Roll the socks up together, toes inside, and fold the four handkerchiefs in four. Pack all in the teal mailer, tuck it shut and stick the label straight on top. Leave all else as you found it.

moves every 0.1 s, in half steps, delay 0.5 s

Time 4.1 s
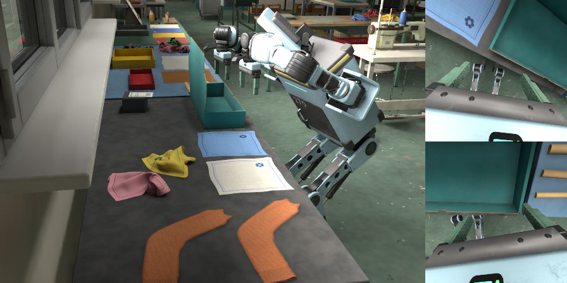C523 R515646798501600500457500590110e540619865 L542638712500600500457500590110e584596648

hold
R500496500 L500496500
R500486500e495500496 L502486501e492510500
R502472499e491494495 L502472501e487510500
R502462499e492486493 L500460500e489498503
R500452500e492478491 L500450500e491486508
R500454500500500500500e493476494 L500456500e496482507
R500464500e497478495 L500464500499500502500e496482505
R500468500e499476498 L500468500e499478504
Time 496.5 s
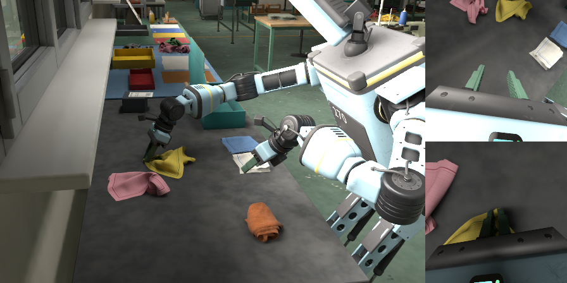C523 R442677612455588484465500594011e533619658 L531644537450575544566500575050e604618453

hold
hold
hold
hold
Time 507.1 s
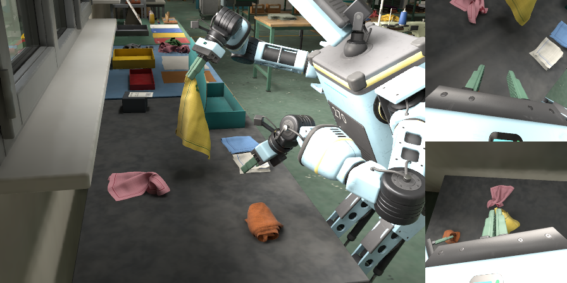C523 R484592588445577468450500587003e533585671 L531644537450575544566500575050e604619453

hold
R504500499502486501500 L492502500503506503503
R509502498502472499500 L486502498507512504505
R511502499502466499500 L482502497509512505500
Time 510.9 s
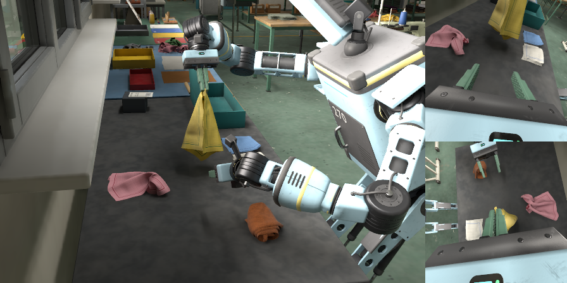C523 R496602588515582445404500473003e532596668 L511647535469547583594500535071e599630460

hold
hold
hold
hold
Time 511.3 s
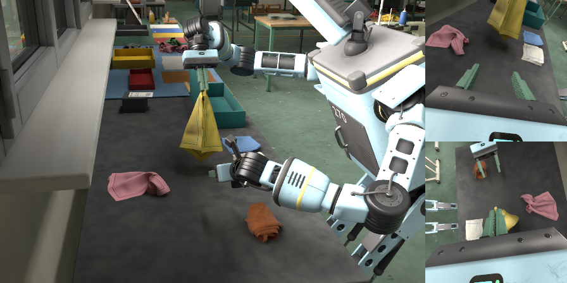C523 R496602588515582445404500473003e532596668 L511647535469547583594500535071e599630460

hold
hold
hold
hold
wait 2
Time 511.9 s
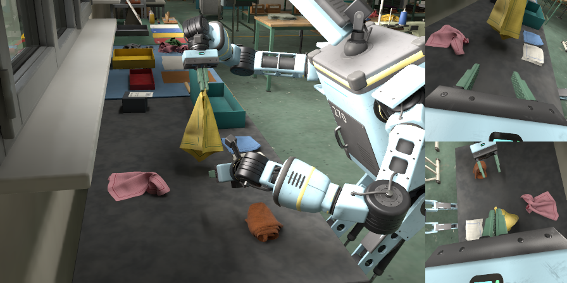C523 R496602588515582445404500473003e532596668 L511647535469547583594500535071e599630460

hold
hold
hold
hold
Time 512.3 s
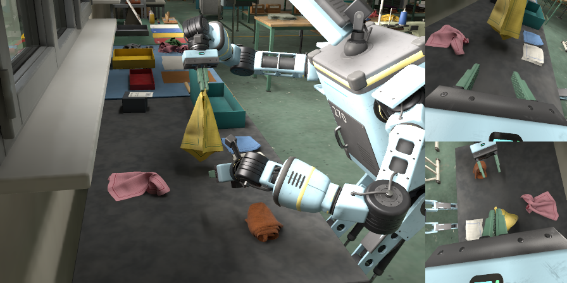C523 R496602588515582445404500473003e532596668 L511647535469547583594500535071e599630460

hold
hold
R511486499e500484506 L512488501509502492497
R523472498e502480507 L524476503517502484495e507496492
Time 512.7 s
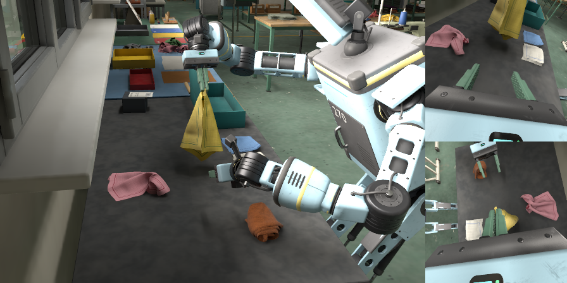C523 R496602588515582445404500473003e532596668 L511647535469547583594500535071e599630460

R527464500 L529472502520502481500e511494491
R528464498 L529470502520504483500
R526468497 L528472504520504481500
R525468499 L528472504522502481495
R525466499 L529472502522502481500
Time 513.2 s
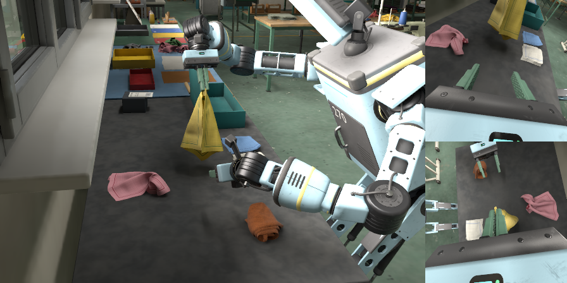C523 R497601588515582445404500473003e532595668 L512647535471546584594497534068e600630460

R528466498 L529470502520502481500
R528466498 L528470504520504483500
R526466497 L528472504520504483496
R526466497 L527472502520502481500
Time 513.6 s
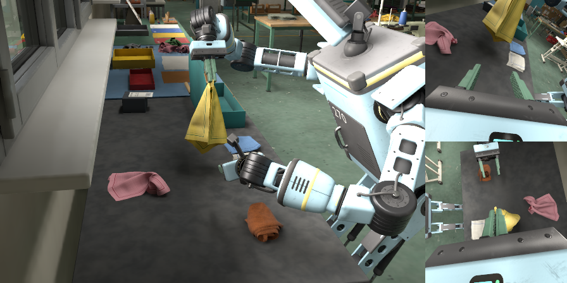C523 R504593587515582445404500473003e532591669 L519640536479535591592477530061e603630458

R526466497 L527470502522502481500
R525466499 L527470502522502483500
R525468499 L527470502520504483495
R527468500 L527470502520504481500
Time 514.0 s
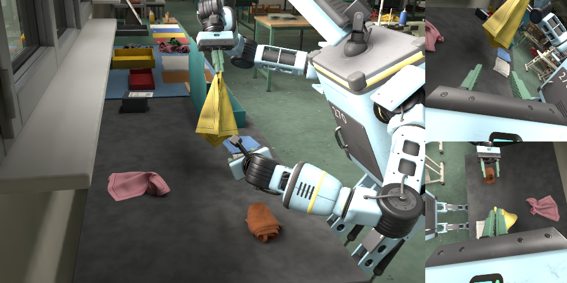C523 R510585587515582445404500473003e532587669 L526633536485523596589460523057e606631457

R528466498 L527472502520502481500e521514500
R526466497 L527472502520502481500e521524506
R526466497 L526472503522502483497e520528510
R523472498 L521478508519502485500e515532513
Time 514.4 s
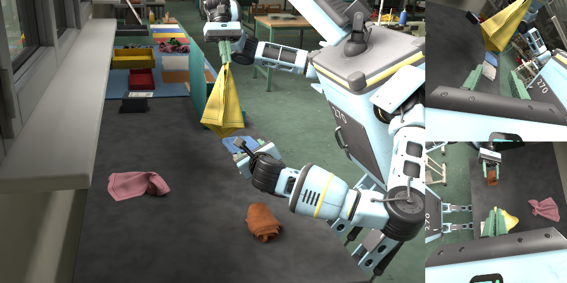C523 R515578587515582445404500473003e533583668 L531627536488510599582445515052e610632456

R523476498499498498500 L516484515517502484500e511536518
R521478500 L515488519517502484500e508540523
R521476500 L515488521517502486497e510540524
R521476498 L515488521517502486500e509540526
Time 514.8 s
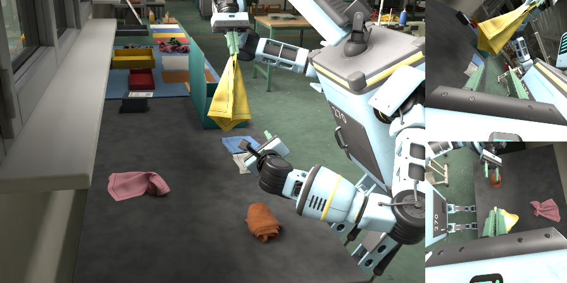C523 R521571586515582445404500473003e533579667 L537621537491496600574433504049e615636457

R521476498498500499500 L515488519517502484500e511540528
R521478498 L515490519517502484500e512540531
R521478500 L513490518517502486497e511540532
R521476498 L513488518517502486500e513538533
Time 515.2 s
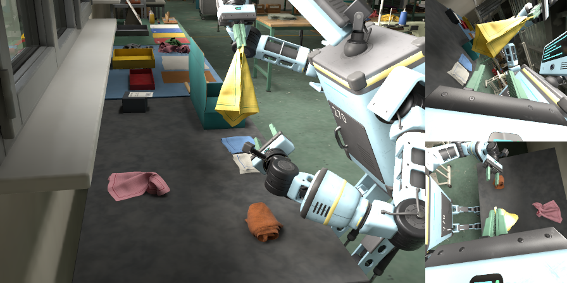C523 R525566586516582445404500473003e534576666 L541617540491486599566425495049e616642460

R521476498498500499500 L513488518517502484500e515538536
R521476498 L515488519517502484500e514538537
R521478500498500499500 L513490518517502486500e515538540
R521476498 L514488517517502486500e515538542
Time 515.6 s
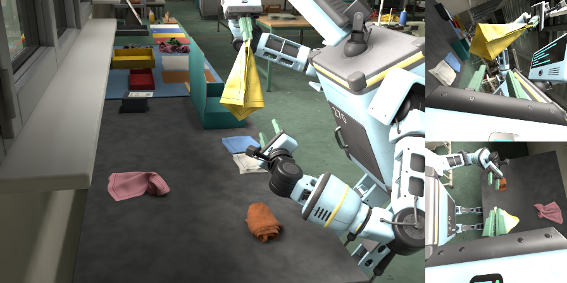C523 R530561586516581444404500473003e535573666 L544615544490474596557419484046e619651465

R523476498 L513488518517502486496e517534542
R521478498498500499500 L513488518517502484500e517526534
R521476500 L513488518517502484500
R521478500 L513490518517502484500
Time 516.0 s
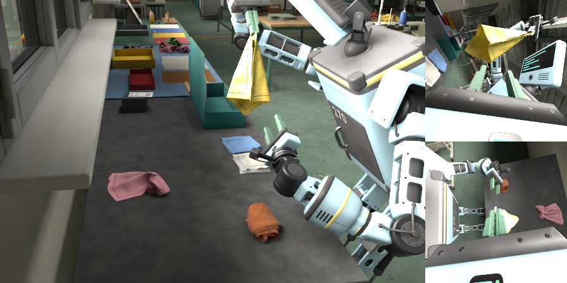C523 R534556585516581443404500473003e535570665 L547612548488464592547416473043e622659473

R521476498e509480498 L514490517517502486497
R521476498498500499500e508480500 L514490517517502486500e520520533
R523476498 L513490518517502486500e521524544
R521478498 L513490518517502484500e522522540
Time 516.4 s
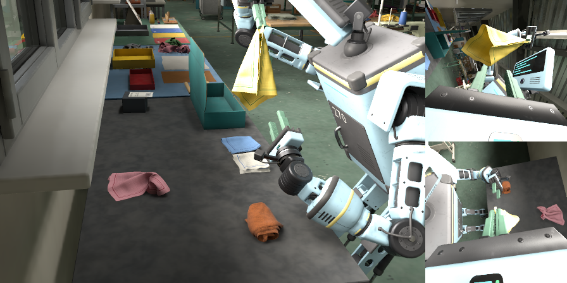C523 R540550585516580442404500473003e537566664 L550609552485453587536416461039e627667483

R520480497 L512490516517502486500
R513488500498500499500 L508494509509502492500
L503498503503500497500
hold
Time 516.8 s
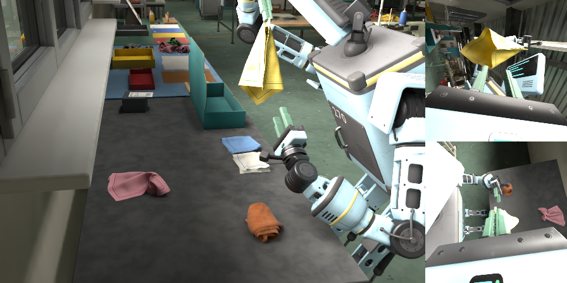C523 R545545585516579442404500473003e539562663 L553607556480444580526418449036e631671490

R500500500
hold
hold
hold
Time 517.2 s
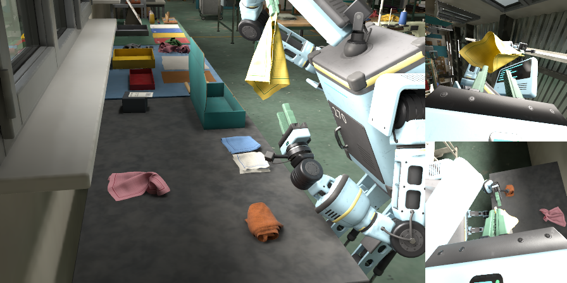C523 R548542585516579441404500473003e539560663 L555606559476439576519421442036e633673493

hold
hold
hold
hold
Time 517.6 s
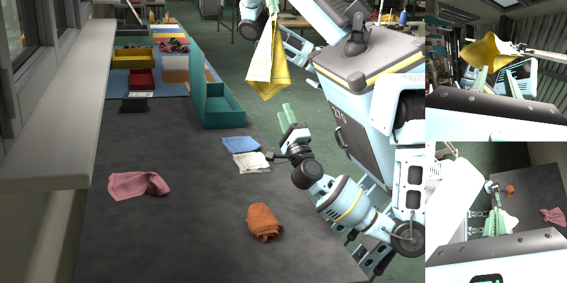C523 R548542585517579441404500473003e539560663 L555606559476439575519421442036e634673493

hold
hold
hold
hold
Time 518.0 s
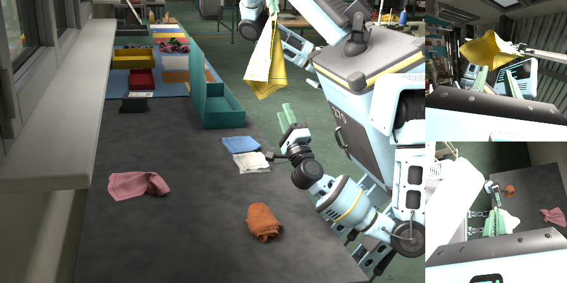C523 R548542585517579441404500473003e539560663 L555606559476439575519421442036e634673493

hold
hold
hold
hold
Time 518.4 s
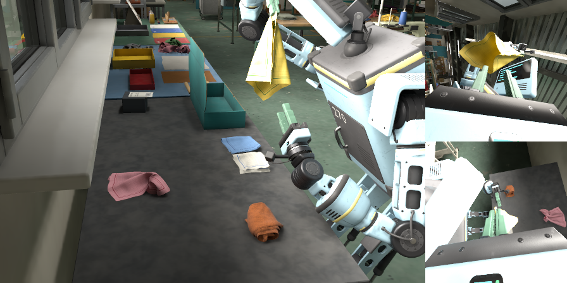C523 R548542585517579441404500473003e539560663 L555606559476439575519421442036e634673493

hold
hold
hold
hold
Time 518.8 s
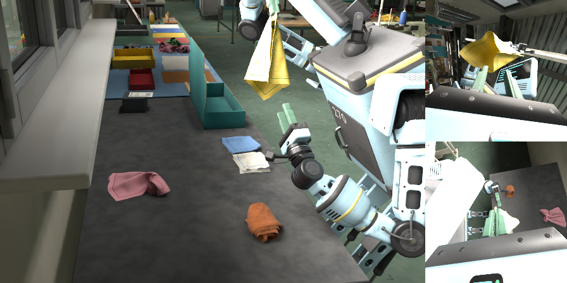C523 R548542585517579441404500473003e539560663 L555606559476439575519421442036e634673493

hold
hold
hold
hold
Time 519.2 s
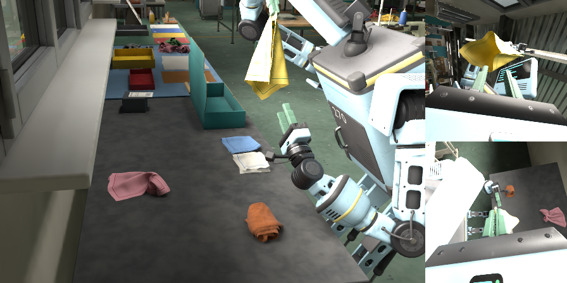C523 R548542585517579441404500473003e539560663 L555606559476439575519421442036e634673493

hold
hold
hold
hold
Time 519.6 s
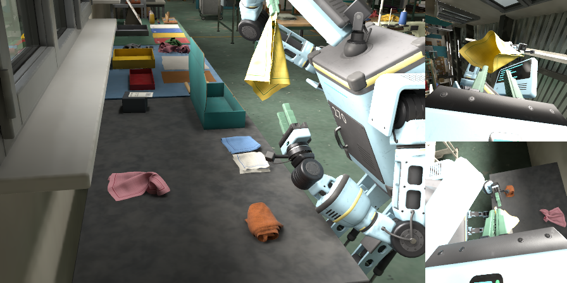C523 R548542585517579441404500473003e539560663 L555606559476439575519421442036e634673493

hold
hold
hold
hold
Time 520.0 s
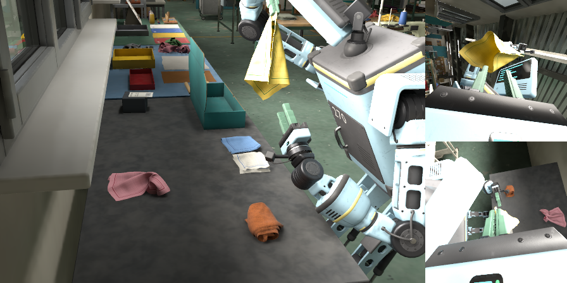C523 R548542585517579441404500473003e539560663 L555606559476439575519421442036e634673493

hold
hold
L497492510
L494482521
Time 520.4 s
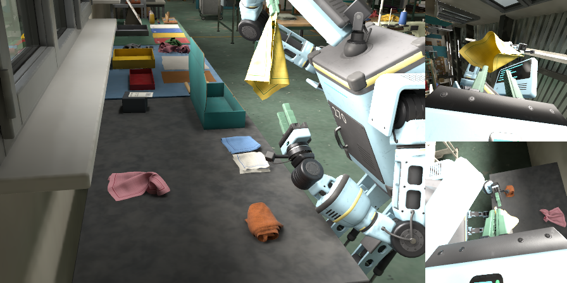C523 R548542585517579441404500473003e539560663 L555606559476439575519421442036e634673493

L493478525
L495480526
L495482526
L495480524
L495480526
L495480526
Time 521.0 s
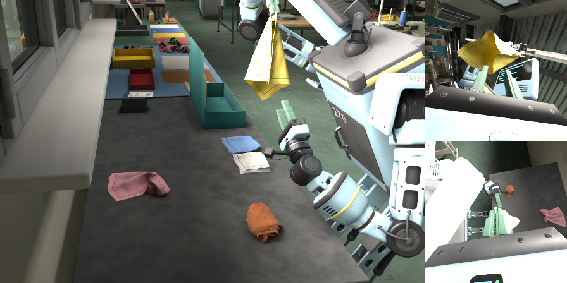C523 R548542585517579441404500473003e539560663 L554603562476439575519421442036e630673494

L493480523
L494482521
L498490514
L499496504
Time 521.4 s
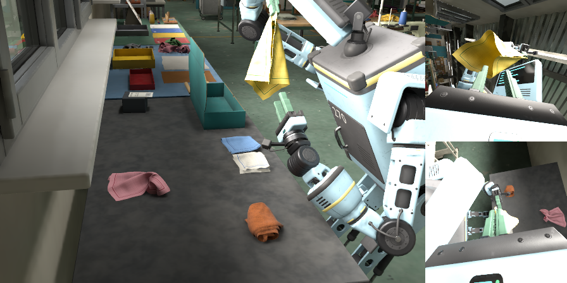C523 R548542585517579441404500473003e539560663 L553599567476439575519421442036e625673494

L500500500
hold
L499500502
L497494510
